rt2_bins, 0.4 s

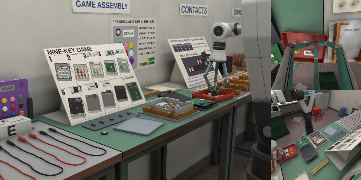R 449 -492 812, 3 2 -100, -54 -84 -3, 16, tips 0 -15 199, 13 8 199, -13 8 199. Camera -253 887 1151, 65 -73 -22, -75 -67 1

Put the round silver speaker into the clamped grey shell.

0 129 159 165 128 128 128 231 128 128 128 128 128 128 128 128 128
